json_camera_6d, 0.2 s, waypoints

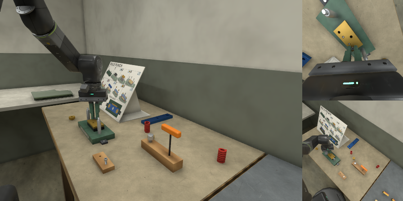R -247 69 764, -2 96 28, -100 0 -6, 9. Base. Camera 342, 2 -96 -28
{"arm": {"position": [-0.247, 0.069, 0.764], "rotation": [0.055, 0.276, -0.959, -0.998, -0.004, -0.059], "gripper": 0.009}, "base": [0.000, 0.000, 0.000]}

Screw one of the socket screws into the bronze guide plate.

{"arm": {"position": [-0.247, 0.069, 0.763], "rotation": [0.057, 0.276, -0.960, -0.998, -0.004, -0.060], "gripper": 0.024}, "base": [0.000, 0.000, 0.000]}
